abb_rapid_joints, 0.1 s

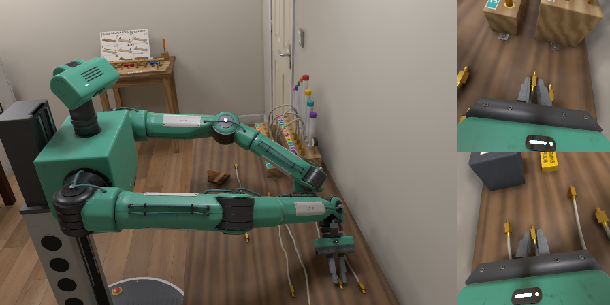R joints 88 8 -124 45 78 -93 -51, 770 -265 16, 0 -70 -71, -100 0 0, 15. L joints 87 0 -124 39 80 -95 -49, 766 195 16, 0 70 -71, 100 0 0, 15. Torso joints 526. Base. Camera 456 -1064 921, 2 87 -49, 100 -5 -6
T_ROB_R: MoveAbsJ [88.3,7.5,-123.6,44.5,77.9,-92.5,-50.7], vmax, fine, tool0;
T_ROB_R: g_MoveTo 15.1;
T_ROB_L: MoveAbsJ [87.0,-0.4,-123.9,38.9,80.0,-95.1,-49.0], vmax, fine, tool0;
T_ROB_L: g_MoveTo 15.1;
Set_torso [525.8];
Set_base [0.0,0.0,0.0];

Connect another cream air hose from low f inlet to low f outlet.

T_ROB_R: MoveAbsJ [91.0,11.2,-121.2,49.0,82.0,-90.2,-51.2], vmax, fine, tool0;
T_ROB_R: g_MoveTo 0.1;
T_ROB_L: MoveAbsJ [89.7,3.6,-120.5,44.8,82.5,-93.3,-47.9], vmax, fine, tool0;
T_ROB_L: g_MoveTo 0.4;
